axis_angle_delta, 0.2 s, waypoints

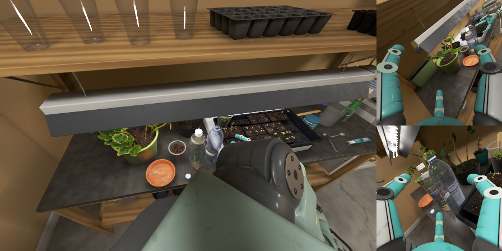R 125 -509 184, 100 9 1, 5 -49 -87, 122, tips 0 -69 147, 59 34 146, -59 34 146. L 523 126 391, 0 -100 -7, -100 0 -5, 142, tips 0 82 147, 71 -41 147, -71 -41 147. Camera 69 -67 719, 40 -58 -71, -82 -57 0

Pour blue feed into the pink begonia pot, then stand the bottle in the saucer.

right position: 2.3 0.5 -0.7; thumb: 0.0 0.0 0.0; index: 0.0 0.0 0.0; middle: 0.0 0.0 0.0
left position: 0.0 0.0 0.0
